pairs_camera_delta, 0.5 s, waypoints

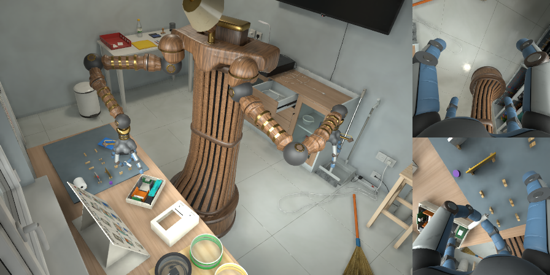R -471 158 1698, -6 87 49, 56 -38 73, 7, tips 0 -13 162, 121 0 174, 0 13 162, -122 0 174. L 684 87 1690, -6 78 62, 23 61 -75, 195, tips 0 110 179, 110 0 179, 0 -110 179, -110 0 179. Base. Camera 1279, 6 -79 -62

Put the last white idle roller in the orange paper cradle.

R: position x=+90 y=+94 z=-102 rotation rx=-1.9 ry=-14.7 rz=-10.2 grip=-7 thumb thumb_x=+0 thumb_y=+2 thumb_z=-2 index index_x=+0 index_y=+0 index_z=+0 middle middle_x=+0 middle_y=-3 middle_z=-2 ring ring_x=+0 ring_y=+0 ring_z=+0 | L: position x=+0 y=+0 z=+0 | base forward=+0 left=+0 turn_left=+0.0
